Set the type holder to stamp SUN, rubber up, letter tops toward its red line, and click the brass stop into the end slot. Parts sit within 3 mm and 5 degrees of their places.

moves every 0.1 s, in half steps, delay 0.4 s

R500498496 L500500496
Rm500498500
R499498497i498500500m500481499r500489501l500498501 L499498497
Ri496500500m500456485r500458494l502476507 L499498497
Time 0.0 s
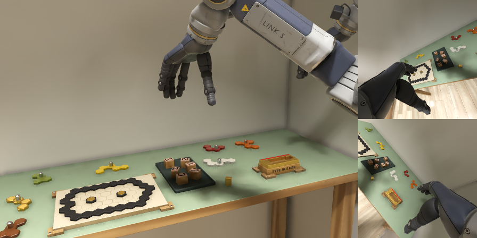C515 R599538478500600500441500581096t515488623i521606624m504606625r487607622l472604602e649553442 L508535419500600500559500419096t515512623i521394624m504394625r487393622l472396602e581529388

Ri495500500m502444462r502436467l506446496
Rm502457456r503447447l507438468
Ri498500500m502481467r502475452l504461454
Rm501495486l501487464
Rm500498493l501500485
Rm500500495r500500498l501500497
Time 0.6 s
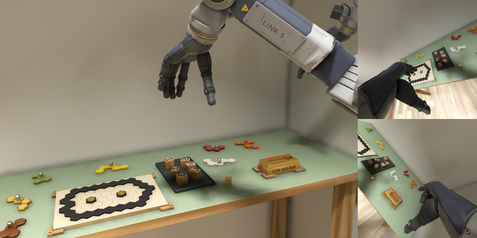C515 R599538478500600500441500581076t515488623i517605624m505554601r488552605l476565606e649553442 L507534419500600500559500419096t515512623i521394624m504394625r487393622l472396602e580529388

Rl501500498 B502501505
B506504518
Rl500500498 B512508535
Rl500500498 B517512549
B521515559
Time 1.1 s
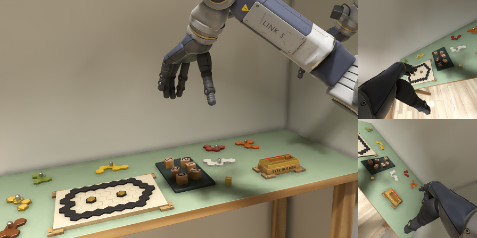C515 R599538478500600500441500581071t515488623i516605624m506543575r490540567l479539563e649553442 L507534419500600500559500419096t515512623i521394624m504394625r487393622l472396602e581529388

B522516565
B521516565
B519514559
B516512547
B511508533
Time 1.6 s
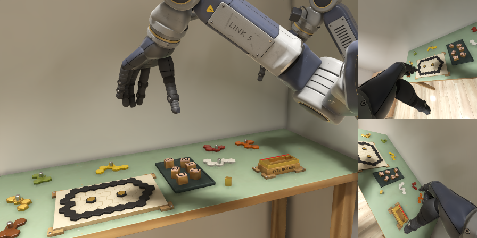C515 R565538477500600500428500570072t515488623i516605624m506544574r490540567l478539560e625553449 L484535403500600500572500430096t515512623i521394624m504394625r487393622l472396602e564529385

B505504517
hold
hold
hold
hold
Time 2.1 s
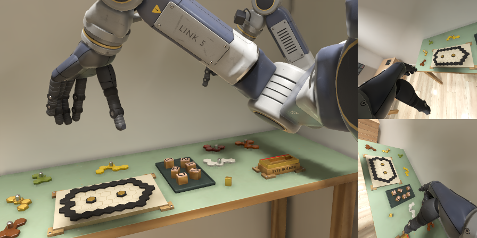C515 R529538468500600500417500555072t515488623i516605624m506544574r490540567l478539560e591553452 L463535381500600500583500444096t515512623i521394624m504394625r487393622l472396602e544529378

hold
hold
hold
hold
R493514501500510500500t500502500i500499500e507504499
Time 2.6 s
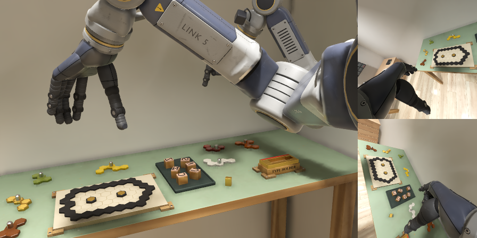C515 R530538469500600500417500555072t515488623i516605624m506544574r490540567l478539560e590553452 L464534382500600500583500444096t515512623i521394624m504394625r487393622l472396602e543529377

R479536507500522500500t500510501i499491501e513510495
R465558512500534500500t500512501i499489501e505522485
R454572515500544500500t500515501i500484501e493530474
R451578518502548501500t500514500i500486500e484530470
R451580518502548501500t500513500i500487500e478526471 L500500496
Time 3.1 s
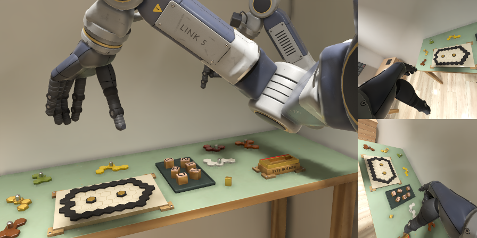C515 R528540469500600500420500560070t515489623i516604624m506544574r490540567l478539560e590553452 L464534381500600500583500444096t515512623i521394624m504394625r487393622l472396602e543529377

R452580516502548501500t500514500i500488500
R454578517502548501500t500507500i500494500r500501499l501500499
R454578517500548500500t501521497i502480497m500500498r500500498l501500497
R451580518500548500500t500502500i500497500m500500501r500501500l500500499
R451580518503548499500t500498500i500499500m500500501
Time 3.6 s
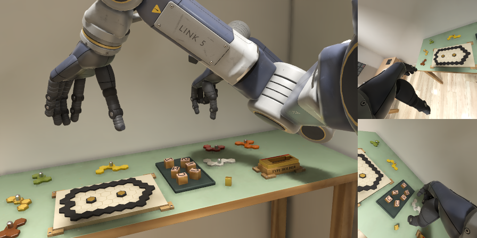C515 R516561475500600499451501587038t515510624i515583625m506544574r490540567l478539560e588560446 L464535381500600500583500444096t515512623i521394624m504394625r487393622l472396602e543529377

R453578519502546501500t499494501i499507501r500500501l500500501
R454576517502546501500
R459572515502544501500
R468554511502532501500
R481534506502520501500
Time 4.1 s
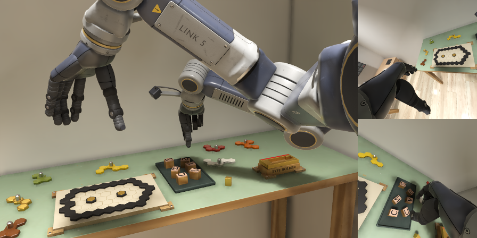C515 R502583480501600500494501600024t515519624i516573625m506544574r490541566l478539559e577562439 L464535381500600500583500444096t515512623i521394624m504394625r487393622l472396602e543529377

R493514501
R499502497499502502500
hold
hold
hold
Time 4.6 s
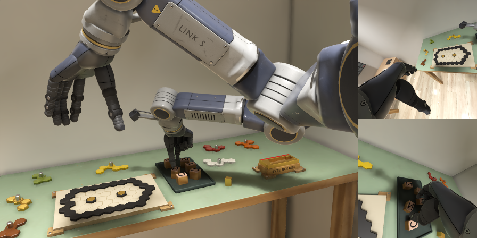C515 R494598484501600500523500597025t515519624i515575625m506544574r490540566l479539559e563556435 L464535381500600500583500444096t515512623i521394624m504394625r487393622l472396602e543529377

hold
hold
hold
R503496495
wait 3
R503518499500502500500
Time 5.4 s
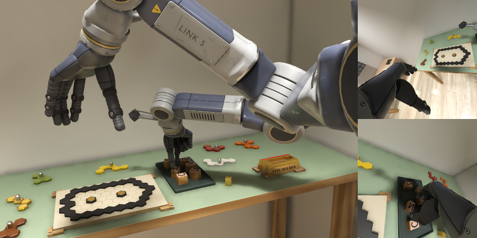C515 R493599484500600500524500597025t515519624i515575625m506544574r490540566l479539559e562555435 L464535381500600500583500444096t515512623i521394624m504394625r487393622l472396602e543529377

R501536498500504500500t500505500i500497500
R501534498i500490500
R501518498t500505500
R501506498t500504500i500496500
R502500496t500504500i500497500
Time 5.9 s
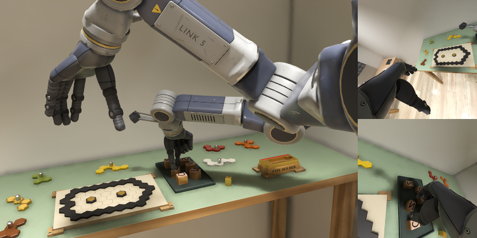C515 R494602484500600500525500597025t515519624i515575625m506544574r490540566l479539559e563556434 L464535381500600500583500444096t515512623i521394624m504394625r487393622l472396602e543529377

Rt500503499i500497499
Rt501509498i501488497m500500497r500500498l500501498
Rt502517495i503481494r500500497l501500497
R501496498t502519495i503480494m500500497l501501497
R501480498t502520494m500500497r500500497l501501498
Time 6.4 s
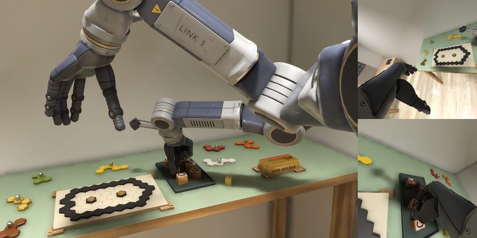C515 R493605484500600500526500597015t515525624i515568625m506544574r490540566l479539559e562556433 L464535381500600500583500444096t515512623i521394624m504394625r487393622l472396602e543529377

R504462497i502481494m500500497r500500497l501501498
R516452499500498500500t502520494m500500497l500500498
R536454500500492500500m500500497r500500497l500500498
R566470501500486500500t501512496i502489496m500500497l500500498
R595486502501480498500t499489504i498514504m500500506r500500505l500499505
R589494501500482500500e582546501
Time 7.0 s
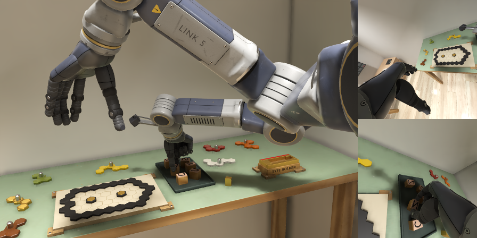C515 R493602484500600500526500597013t515526624i516565625m506544570r490540562l479540556e562556434 L464535381500600500583500444096t515512623i521394624m504394625r487393622l472396602e543529377

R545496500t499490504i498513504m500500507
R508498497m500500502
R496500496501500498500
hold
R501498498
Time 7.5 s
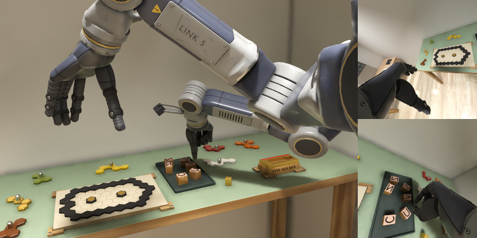C515 R511595485500600500513500599003t516533623i516560624m506544572r490540564l479539558e580567435 L464535381500600500583500444096t515512623i521394624m504394625r487393622l472396602e543529377

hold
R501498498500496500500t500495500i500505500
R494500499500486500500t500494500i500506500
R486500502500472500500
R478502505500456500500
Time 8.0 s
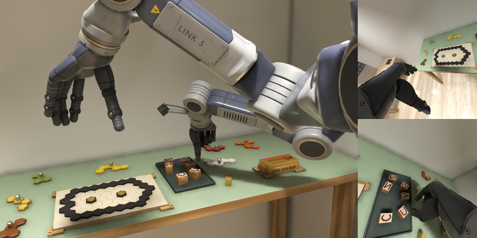C515 R512595485500600500512500599010t515529625i515565625m506544574r490540566l479539559e581567435 L464535381500600500583500444096t515512623i521394624m504394625r487393622l472396602e543529377

R473504505500444500500
R474502507500442500500
R472502506501442503500
R472502506501442503500
R472504506500440500500e512486521
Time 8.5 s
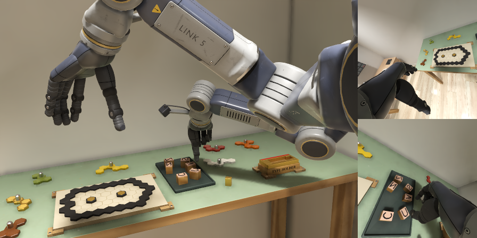C515 R509595486500600500492500600018t515523625i515571625m506544574r490540566l479539559e583567436 L464535381500600500583500444096t515512623i521394624m504394625r487393622l472396602e543529377

R472502506500440500500e507480526
R473502509500442500500e501478525
R474502507499442502500e492474525
R472502506499442502500
R472502506502442501500
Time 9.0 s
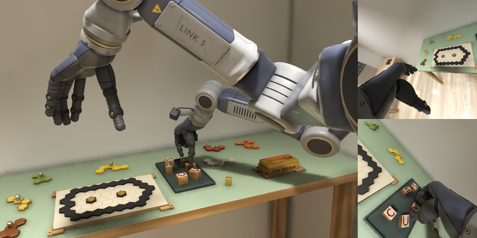C515 R501597488500600500440500580019t515523625i515571625m506544574r490540566l479539559e588566439 L464535381500600500583500444096t515512623i521394624m504394625r487393622l472396602e543529377

R472502506502440501500 L500500496
R472502506500442500500
R476502504500450500500
R484500501501464503500
R492498498501478503500
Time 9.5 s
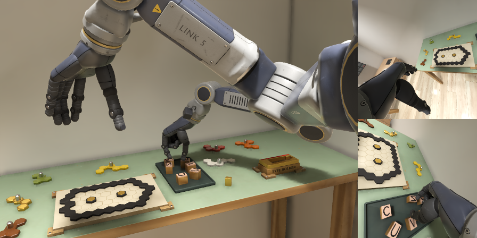C515 R493598491500600500407500536019t515523625i515571625m506544574r490540566l479539559e585559446 L464535381500600500583500444096t515512623i521394624m504394625r487393622l472396602e543529377

R497498496500488500500
hold
hold
hold
hold
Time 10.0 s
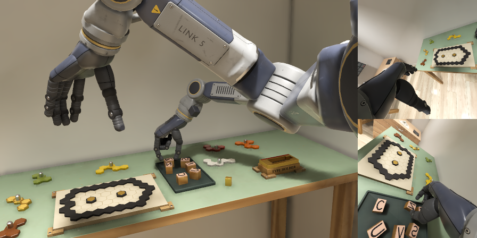C515 R488599493500600500400500497019t515523625i515571625m506544574r490540566l479539559e575549449 L464535381500600500583500444096t515512623i521394624m504394625r487393622l472396602e543529377

R501516498502502501500
R501534498t500506500i500496500
R502532496t500507500i500495500
R502518496i500495500
Rt500505500i500495500
R502500496t500504500i500495500
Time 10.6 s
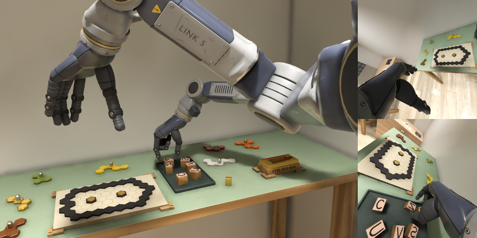C515 R488601493500600500400500496019t515523625i515571625m506544574r490540566l479539559e574548449 L464535381500600500583500444096t515512623i521394624m504394625r487393622l472396602e543529377

Rt500504499i500496499
Rt501512496i502488496m500500498r500501498l500500498
Rt502519493i503481493m500500497r500500497l501500497
R502494496t502520493i503481493m500500497
R506480496t502521493i503480493m500500497r500500497l501501497
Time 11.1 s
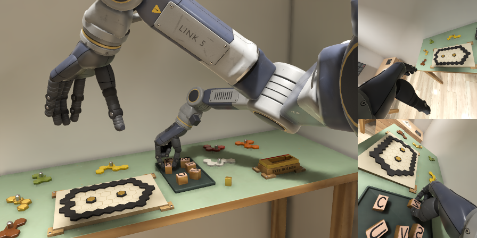C515 R488606493500600500400500496008t515531625i515565626m506544574r490540566l479539559e573549448 L464535381500600500583500444096t515512623i521394624m504394625r487393622l472396602e543529377

R515464496m500500497r500500497
R543454494500496500500m500500497l500500498
R575452492500492500500m500500497r500500497l500500498e567524513
R597466492498492499500
R605484490498490499500m500500497r500501497l500501498
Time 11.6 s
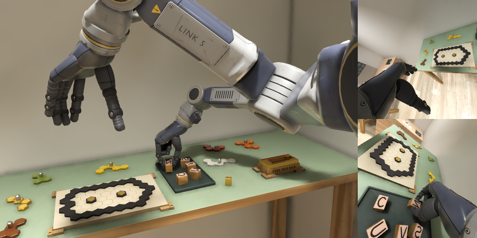C515 R488603493500600500400500496006t515532624i516563625m506544570r490540562l479540556e574549448 L464535381500600500583500444096t515512623i521394624m504394625r487393622l472396602e543529377

R608496489498490499500
R607498491498490499500m500500497l500501498
R607500491500488500500r499501499
R607500491500488500500
R608500489499490497500m500501499r500501499l500501499e559518480
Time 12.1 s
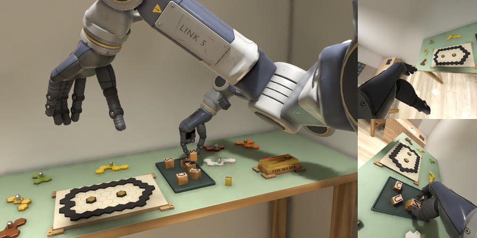C515 R511595492500600500401500489006t515532624i517563625m506544566r490541558l479540553e592557449 L464535381500600500583500444096t515512623i521394624m504394625r487393622l472396602e543529377

R607498491499490497500
R607498491498488499500
R607500491498488499500r500501499
R605502491498490499500
R596502492498490499500
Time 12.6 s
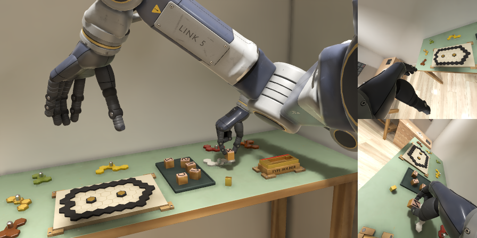C515 R537595490500600501402500481006t515532624i517563625m506544564r490542557l478541551e610566442 L464535381500600500583500444096t515512623i521394624m504394625r487393622l472396602e543529377

R572504493500492500500
R546506496500496500500
R522504495
hold
hold
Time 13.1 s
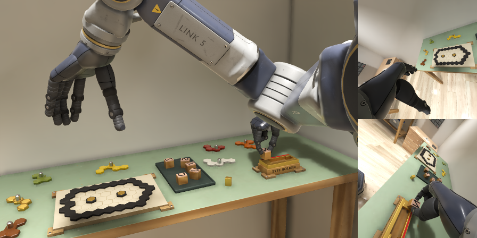C515 R565595488500600500404500471006t515532624i517563625m506545563r490543556l478542550e622569435 L464535381500600500583500444096t515512623i521394624m504394625r487393622l472396602e543529377

Rt503520493
hold
hold
R501498498
hold
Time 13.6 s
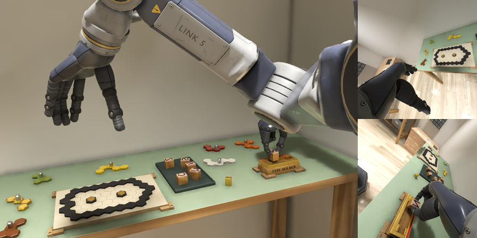C515 R571597488500600500405500469006t515532624i517563625m506545563r490543556l478542550e624570433 L464535381500600500583500444096t515512623i521394624m504394625r487393622l472396602e543529377

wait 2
R503500499497502501500
R504502502495504502500
R504504502495504502500
R501506498
R499506497
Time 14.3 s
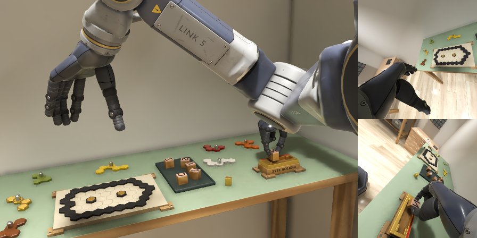C515 R571597488500600500405500469006t516532624i517563625m506545563r490543556l478542550e624570434 L464535381500600500583500444096t515512623i521394624m504394625r487393622l472396602e543529377

R500508496
R502508496
R501508498
R501508498t504521493
R502508496
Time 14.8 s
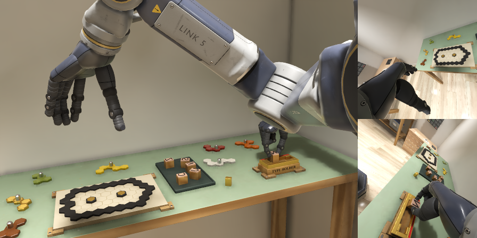C515 R572599488499600497404498472006t516532624i517563625m506545563r490543556l478542550e623570434 L464535381500600500583500444096t515512623i521394624m504394625r487393622l472396602e543529377

hold
hold
Rt501515495i501484495
Rt500505499i500495499
Rt500499500i500501500
